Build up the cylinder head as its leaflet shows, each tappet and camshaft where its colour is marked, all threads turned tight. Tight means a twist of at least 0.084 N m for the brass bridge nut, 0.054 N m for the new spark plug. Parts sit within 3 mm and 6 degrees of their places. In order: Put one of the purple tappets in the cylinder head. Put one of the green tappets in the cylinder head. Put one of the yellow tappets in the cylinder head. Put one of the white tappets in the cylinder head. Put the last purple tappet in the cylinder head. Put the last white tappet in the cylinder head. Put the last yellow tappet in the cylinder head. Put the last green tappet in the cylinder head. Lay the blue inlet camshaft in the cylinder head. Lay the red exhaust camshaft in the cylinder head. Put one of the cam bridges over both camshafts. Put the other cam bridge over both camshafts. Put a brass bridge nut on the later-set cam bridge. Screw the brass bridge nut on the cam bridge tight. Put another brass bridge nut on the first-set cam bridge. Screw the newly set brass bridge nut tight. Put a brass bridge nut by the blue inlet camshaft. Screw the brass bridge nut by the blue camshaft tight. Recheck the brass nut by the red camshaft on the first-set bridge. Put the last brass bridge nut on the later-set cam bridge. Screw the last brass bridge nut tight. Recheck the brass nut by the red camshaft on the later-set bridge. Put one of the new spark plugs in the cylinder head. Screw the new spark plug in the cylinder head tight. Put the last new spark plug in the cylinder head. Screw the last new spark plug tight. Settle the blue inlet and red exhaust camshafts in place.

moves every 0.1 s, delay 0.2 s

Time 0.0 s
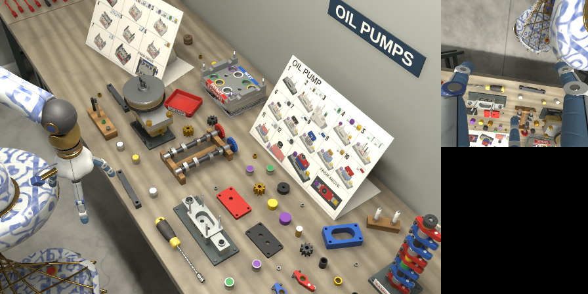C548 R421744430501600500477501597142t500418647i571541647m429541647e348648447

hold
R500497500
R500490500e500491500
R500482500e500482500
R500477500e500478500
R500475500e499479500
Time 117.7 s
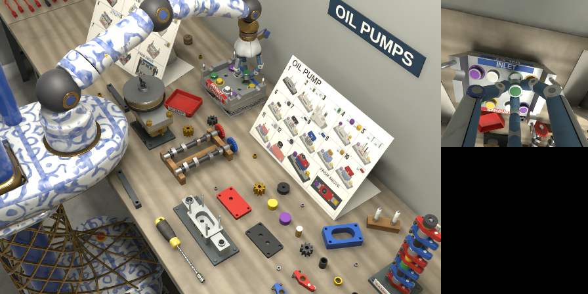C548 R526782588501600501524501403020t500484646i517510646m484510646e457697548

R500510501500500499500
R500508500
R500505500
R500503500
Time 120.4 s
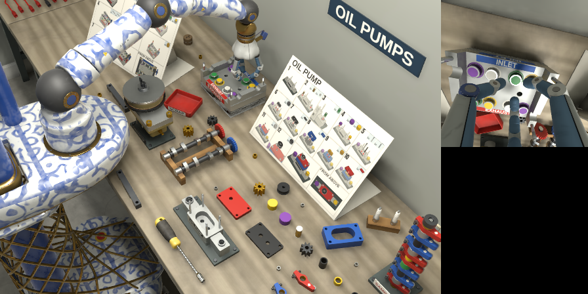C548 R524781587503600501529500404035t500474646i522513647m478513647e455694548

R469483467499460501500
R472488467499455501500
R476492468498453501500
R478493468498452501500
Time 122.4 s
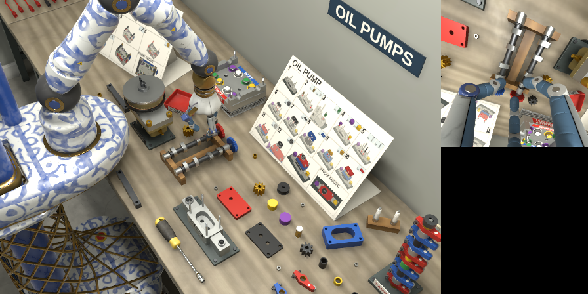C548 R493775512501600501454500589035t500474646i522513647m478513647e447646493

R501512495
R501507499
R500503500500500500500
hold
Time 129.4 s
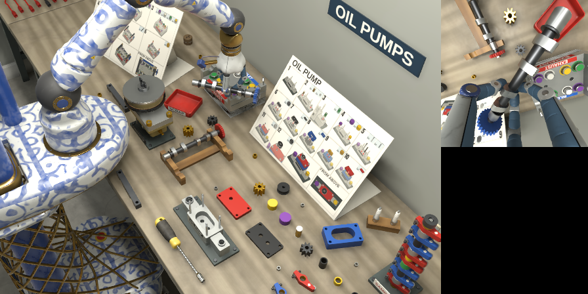C548 R512765551500600501534499594017t500476646i509507647m488507646e453655514

R517503544500526500500
R518507543500523500500
R518510542501519499500
R516514538501514499500
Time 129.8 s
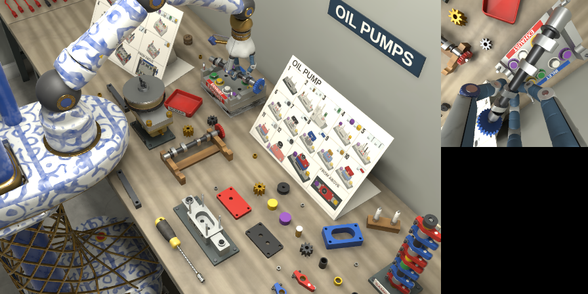C548 R520767571500600501569499572017t500476646i509507647m488507646e457668528

R513518532501510499500
R509520521501506499500
R505517511501503499500
R502510504
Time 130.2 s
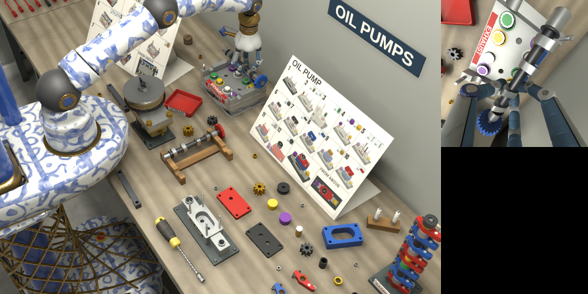C548 R526775587501600501582499557017t500476646i509507647m488507646e462688539

R501505501
Rm531483475
hold
R500497499
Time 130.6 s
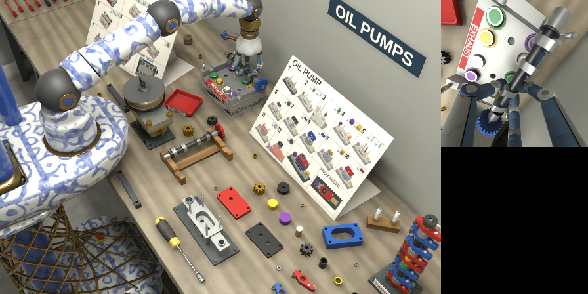C548 R527780589501600502583498555017t500476646i509507647m488507646e463695541

hold
hold
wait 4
R500503500
R500508500501501501500
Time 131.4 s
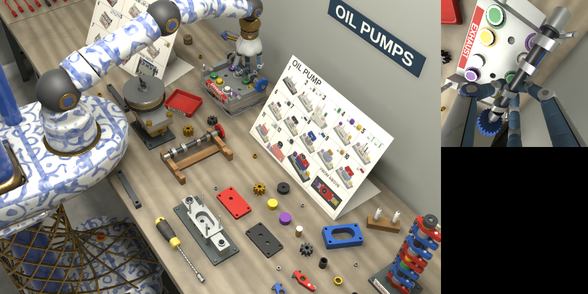C548 R527780589501600502583498555017t500476646i509507647m488507646e463695541

R500509500
R500507499
R500506499
R500504499
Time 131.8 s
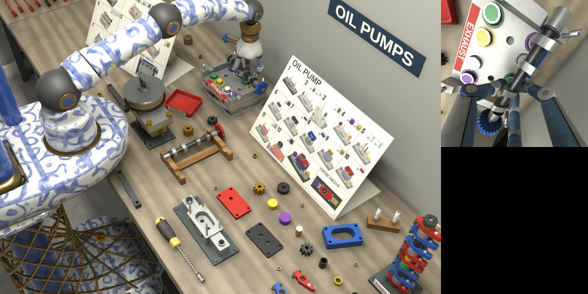C548 R527783589501600503584498555017t500476646i509507647m488507646e464697541

hold
hold
hold
hold
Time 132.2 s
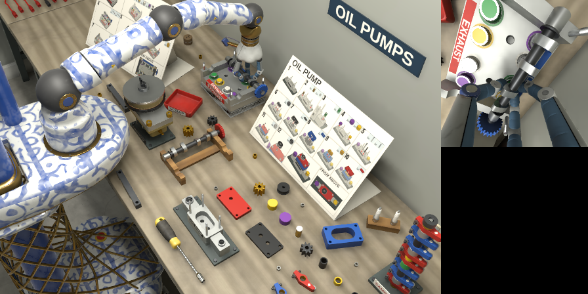C548 R527786589501600503584498555017t500476646i509507647m488507646e464699541

hold
R499499500t500513494i482489488m518491489
Rt500501500i499500500m501500500
Rt500499500i501500500m499500500
Rt500498500i501500500m499500500
Rt500498499i501500499m499500499
Rt500498499i502500499m498500499
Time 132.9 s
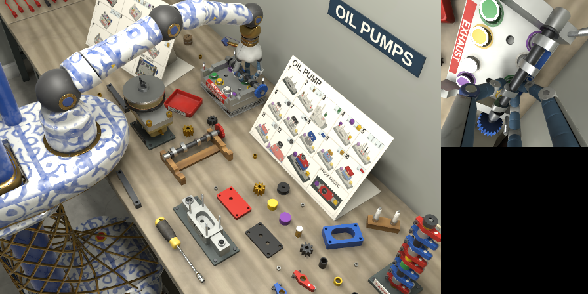C548 R527786589501600503584498555021t500475647i511509648m486509647e464699541

Rt500492500i511505498m488506499
Rt500486501i522510498m481510499
Ri525512497m481510499
Rt500493500i514507500m490505500
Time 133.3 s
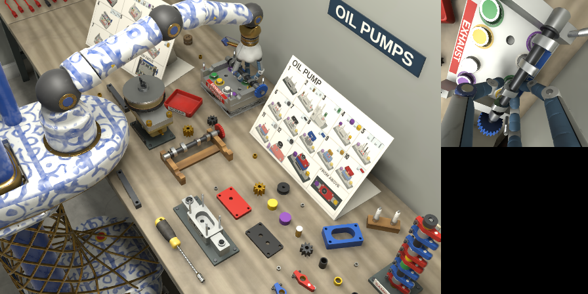C548 R527786589501600503584498555032t500469646i516511647m481511646e464699541

Rt500499500i504502501m498501501
Rt500503500
Rt500504500i497498500
Ri498499500
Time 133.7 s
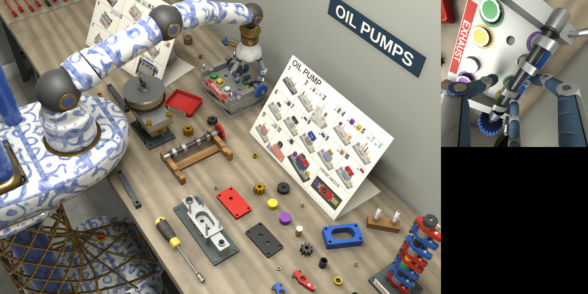C548 R527786589501600503584498555061t500460646i533519646m468519646e464699541

hold
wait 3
R500492500
R500484500500498500500
R499482501500487499500
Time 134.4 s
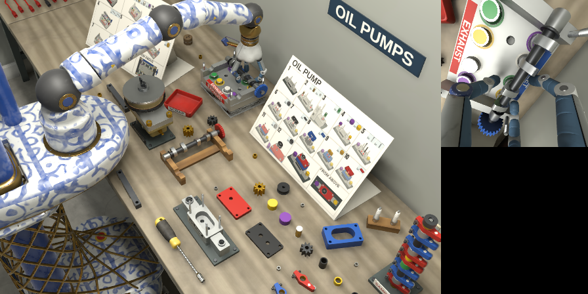C548 R527786589501600503584498555056t500464646i531518646m469518647e464699541

R497484502500474498500
R496487503500462497500
R495491503500453497500
R496494504500450496500
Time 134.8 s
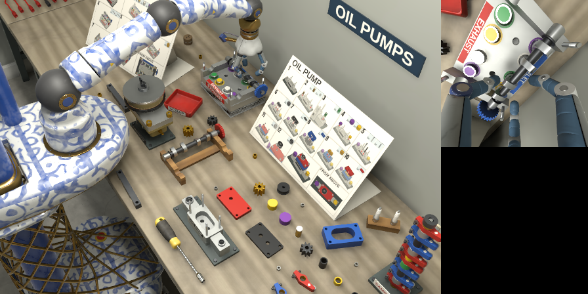C548 R527779590502600503571496571056t500464646i531518646m469518647e463693540

R496495504499449496500
R496496503499448495500
R496496503499448495500
R495496503498449495500
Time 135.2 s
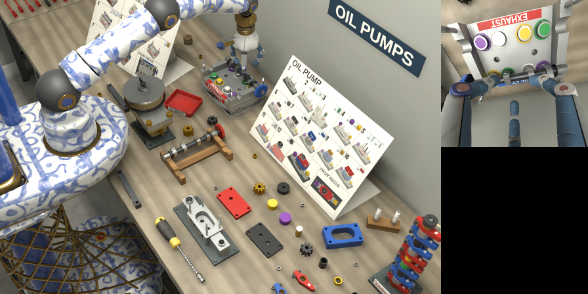C548 R525776591505600505503495600056t500464646i531518646m469518647e463688538

R496497504497448495500
R496497504496448495500
R495497504496448494500
R495497504496449494500
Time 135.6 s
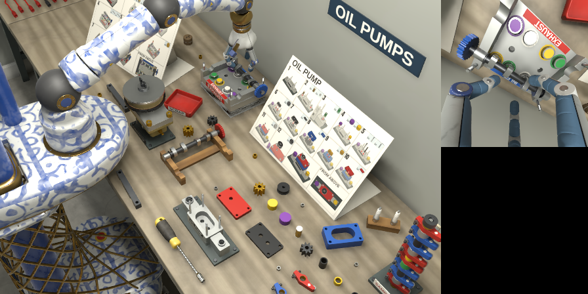C548 R523774593508599507430501572056t500464646i531518646m469518647e463685535

R495498504496450494500
R495498504496453495500
R495498504496458495500
R495501505497467496500
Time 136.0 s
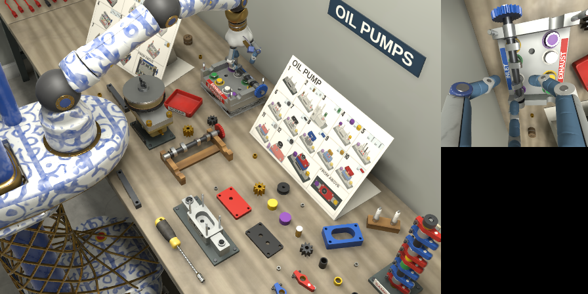C548 R521773595512599508401512500056t500464646i531518646m469518647e464682532

R496503504498478497500
R497504502498487498500
R499503500499494499500
hold
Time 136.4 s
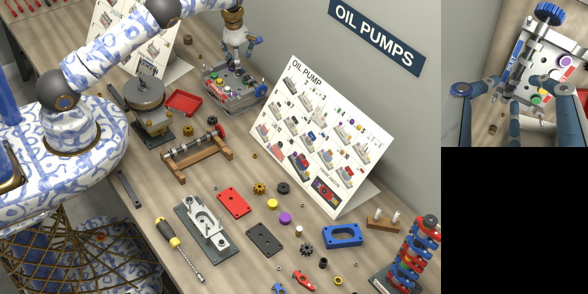C548 R519774597514599509414517451056t500464646i531518646m469518647e465682531

R500500500
hold
hold
hold
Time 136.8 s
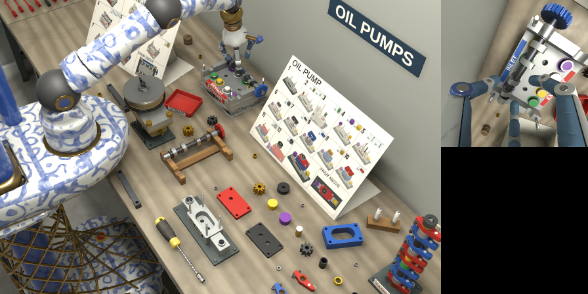C548 R518775597514599509417517446056t500464646i531518646m469518647e465682531

R499505501
R499511502501500499500
R499515501
R499517500
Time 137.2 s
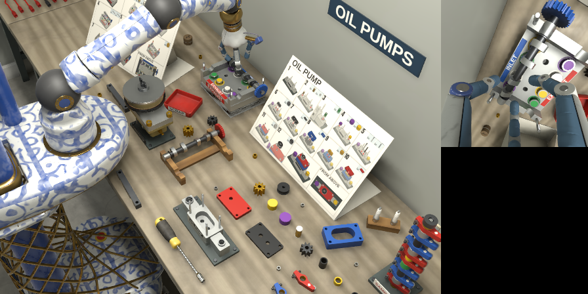C548 R518776598514599509417517446056t500464646i531518646m469518647e465683531

R499517500
R500514500
R500510500
R500507500
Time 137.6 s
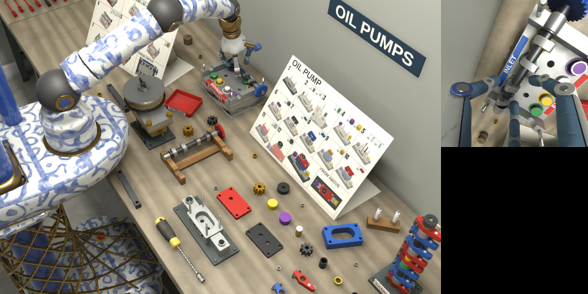C548 R518783598515598510417518446056t500464646i531518646m469518647e465686532

hold
hold
hold
Rt500505500i496498500m505497500
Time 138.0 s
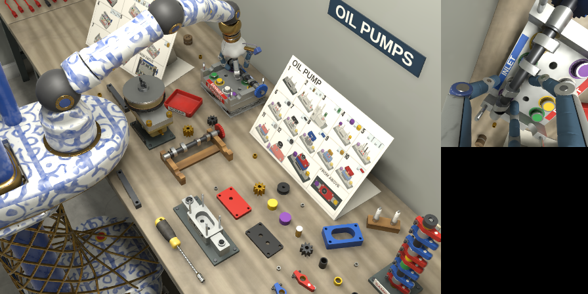C548 R518786598515598510417518446056t500464646i531518646m469518647e466688533

hold
Rt500505500i496498500m505497500
Rt500505500i496498500m505497500
Rt500505500i496498500m505497500
Rt500505500i496498500m505497500
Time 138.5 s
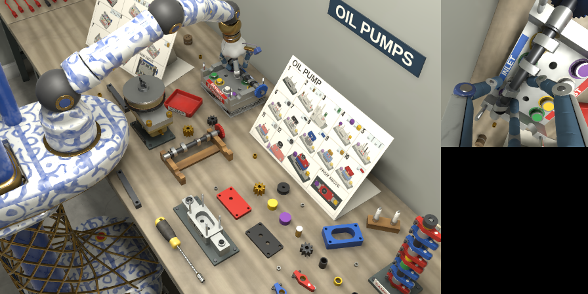C548 R518786598515598510417518446046t500469646i527516646m474515647e466688533

Rt500505500i496497500m505497499
Rt500505500i496497500m505497499
Rt500505500i496497500m505497500
Rt500499500i496498500
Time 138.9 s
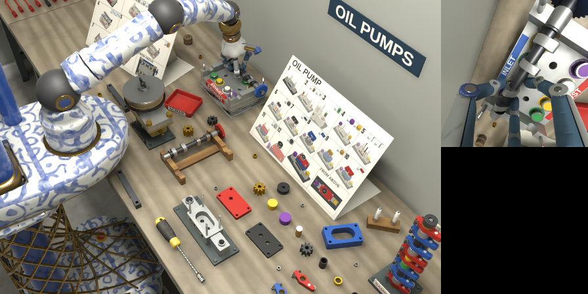C548 R518786598515598510417518446034t500475647i523514646m479512647e466688533

Ri496498500m504498500
Ri496498500m505497499
Ri496498500m505497499
Ri496498500m505497500
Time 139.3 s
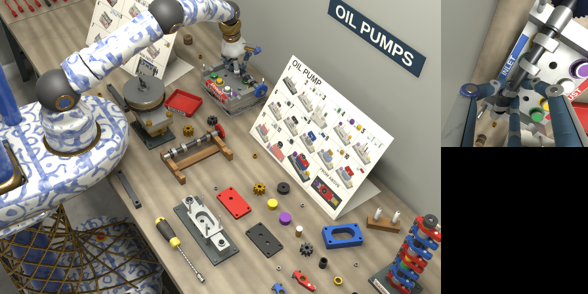C548 R518786598515598510417518446028t500474647i519511646m483510647e466688533

Ri496497500m504497500
Ri496497500m505496500
Ri496497500m505495499
Ri495496500m502497499
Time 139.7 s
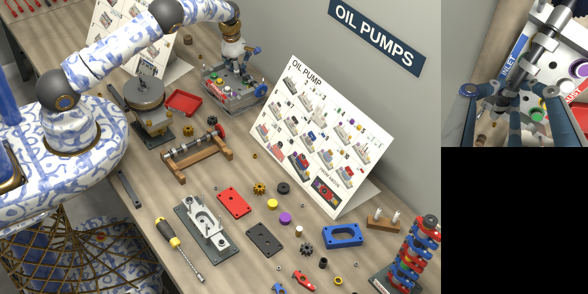C548 R518786598515598510417518446024t500474647i515509647m487509648e466688533

R501500500500500499500i494496499
Ri494495499
Rt500503499i495496497m507495497
Rt500508498i491493494m512492494
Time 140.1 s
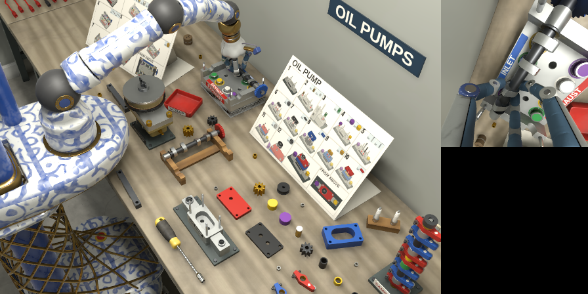C548 R518786598515598510418518446021t500474647i512508648m487509648e466687533

Rt500512495i486490490m517489490
Ri485490490
hold
hold
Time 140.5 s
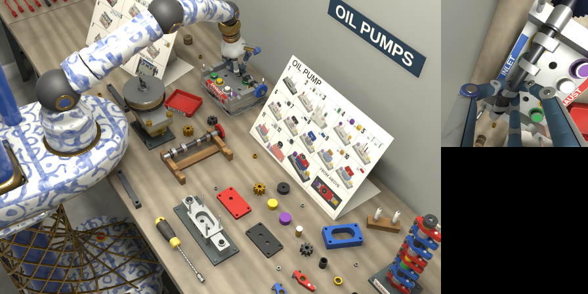C548 R518786598515598510418518446018t500476646i511508647m489508647e466687533

hold
hold
R500499500499500502500
R500499500497500505500
R500499500496500506500
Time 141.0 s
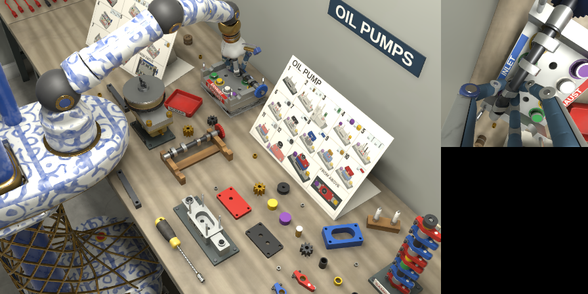C548 R518786598515598510418518446018t500476646i511508647m489508647e466687533

R500499500496500506500
R500499500496500506500
R500499500497500505500
hold
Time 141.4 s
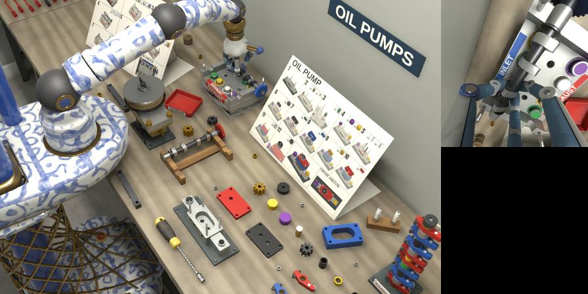C548 R518786597506600504416507446018t500475646i511507647m489507647e467694535

hold
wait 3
Rt500506498i493496496m508496496
Rt500501500i499500500m501500500
Rt500499500i501500500m499500500
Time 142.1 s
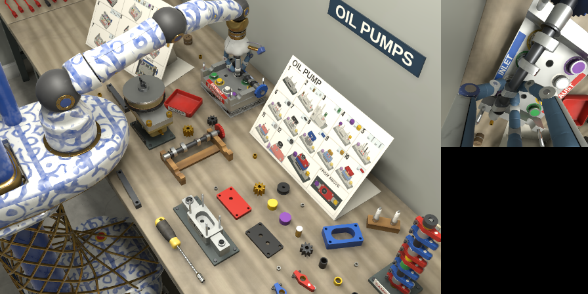C548 R518786597503600502416504446020t500474646i512508647m488508648e467698537

Rt500498500i501501500m499501500
Rt500498499i502501499m498501499
Rt500498499i502501499m498501499
Rt500492500i512506499m488506499
Rt500487501i517509500m483509500
Rt500488501i516509500m484509500
Rt500494500
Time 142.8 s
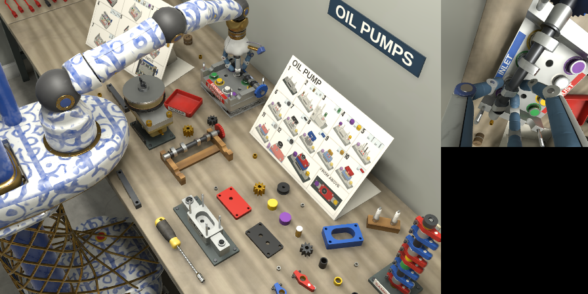C548 R518786597503600502416504446033t500468646i518511646m482511647e467698537

Rt500499500
Rt500503500m498501500
Rt500504500
hold
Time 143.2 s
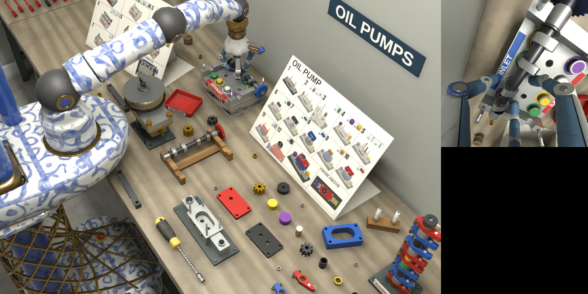C548 R518786597503600502416504446058t500460647i531518647m469518647e467698537

Rt500502500
hold
hold
R500493500
R500485499
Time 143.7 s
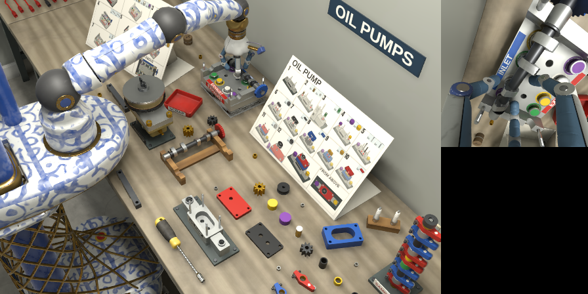C548 R518786597503600502416504446056t500464647i531518647m469518647e467698537

R498475495500501501500
R495469489500503501500
R489469475500509500500
R483474461500516501500
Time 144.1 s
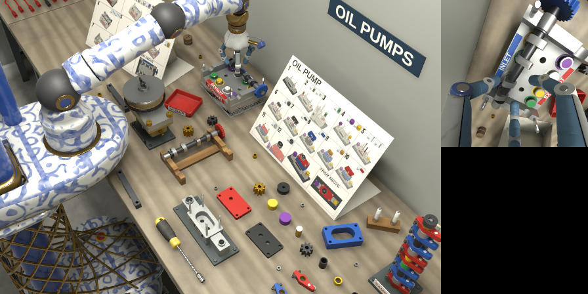C548 R517778596502600502416503447056t500464647i531518647m469518647e466693535

R479482451499523501500
R478489449499529501500
R477493449500533502500e480459475
R478496450500536502500
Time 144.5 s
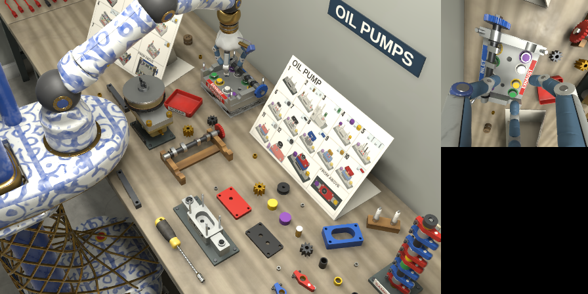C548 R509768579503600502404503472056t500464647i531518647m469518647e463672522

R478499450500537502500
R479501451500537502500
R479504451499537502500
R478506451499536502500
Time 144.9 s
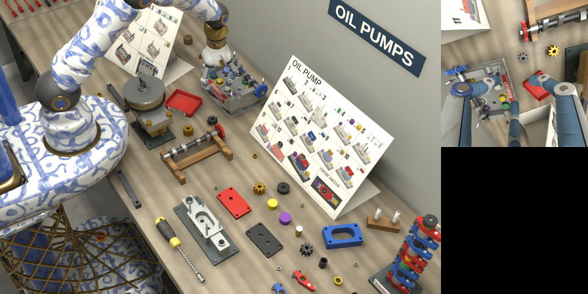C548 R499767557502600502403501526056t500464647i531518647m469518647e454655512

R478509450499532501500
R479513450499528501500
R481518458499521501500
R485522467499514501500
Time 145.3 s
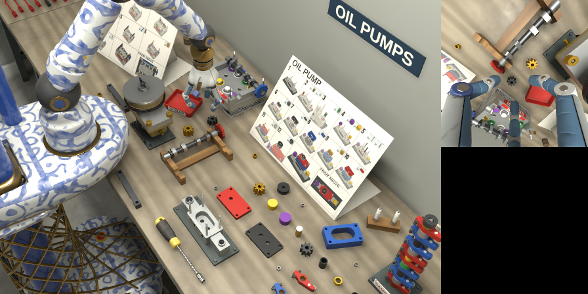C548 R490770534501600501429500571056t500464647i531518647m469518647e445646505

R491521478499508501500
R495518488
R498512495500501500500
R499507499
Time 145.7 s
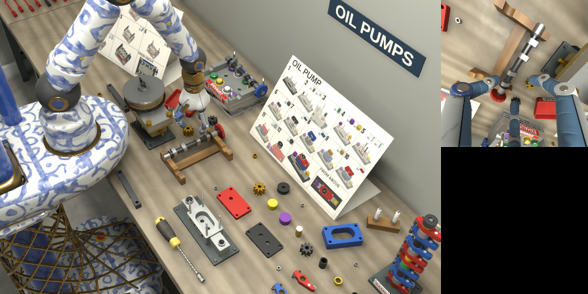C548 R484779522500600500444500583056t500464647i531518647m469518647e446646502

hold
hold
hold
hold
hold
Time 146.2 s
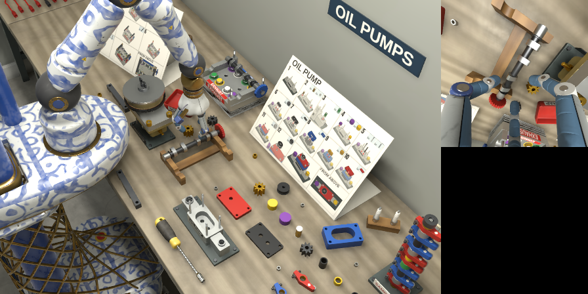C548 R484782521500600501444500583056t500464647i531518647m469518647e448648502

R500505501
R501511501
R501517501
R501520502
R500519502
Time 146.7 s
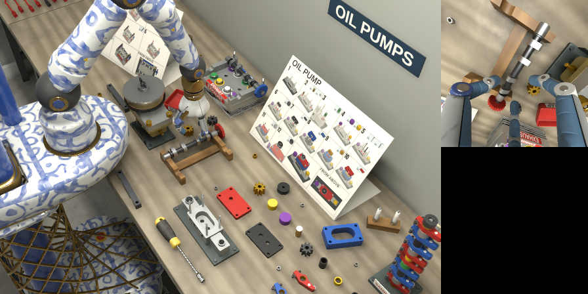C548 R484785521500600501444500583056t500464647i531518647m469518647e450650503

R500517501
R500515500
R500513500
R500510500
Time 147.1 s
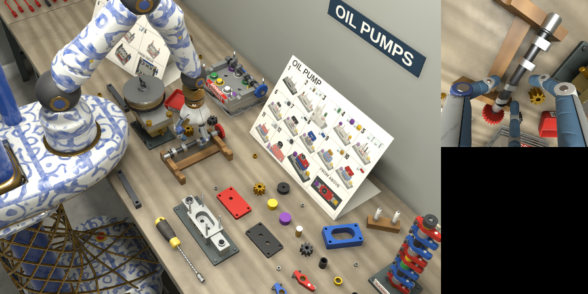C548 R484794522500600500444500583056t500464647i531518647m469518647e456655506

R500506500
hold
hold
hold
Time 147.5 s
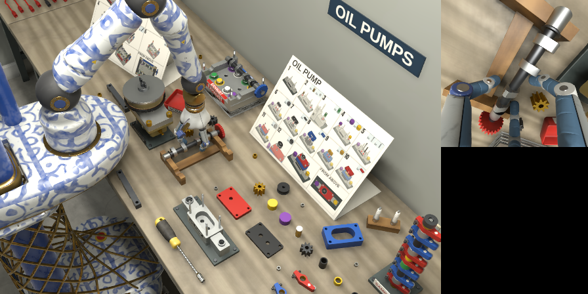C548 R484798522500600501444500583056t500464647i531518647m469518647e459658508

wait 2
Rt500505500i496497500m505497500
hold
Rt500505500i496497500
Rt500505500i496498500m505497500
Rt500505500i496498500m505497500
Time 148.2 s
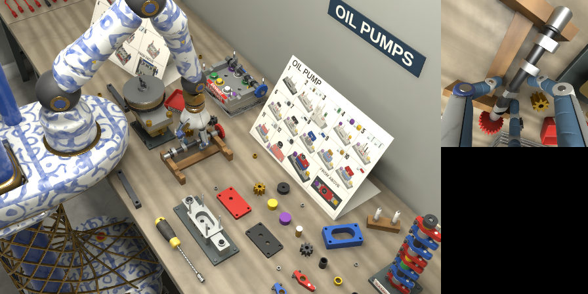C548 R484798522500600501444500583048t500468647i528516647m473516647e459658508

Rt500505500i496498500
Rt500505500i496498500m505497500
Rt500505500i496498500m505497500
Rt500505500i496498500m505497500
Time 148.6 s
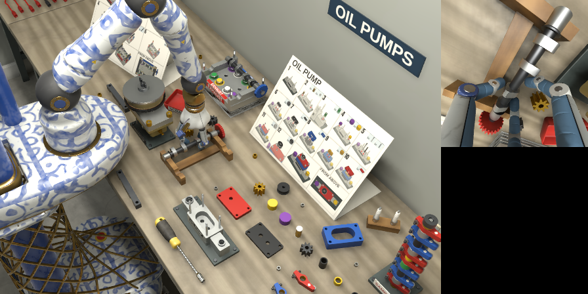C548 R484798522500600501444500583037t500474646i524514647m477513647e458658508

Rt500499500i496498500m505497500
Rt500499500i496498500m505497500
Ri496497500m505497500
Ri496497500m505496499
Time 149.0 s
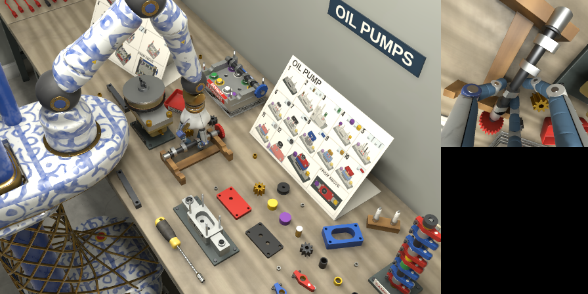C548 R484798522500600501444500583029t500476647i520512647m482511647e459658508

Ri496497500m506496499
Ri495497500m506496499
hold
Ri495497500m501498499
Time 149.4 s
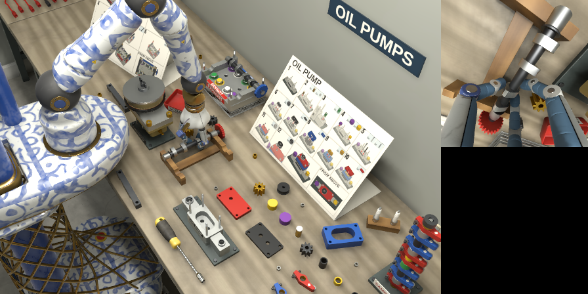C548 R484798522500600501444500583024t500475647i516509647m486509648e458658508

R500500499i494496499
Ri494496499
Ri494495499
Rt500506498i493494496m508495496
Rt500516493i481487487m521487487
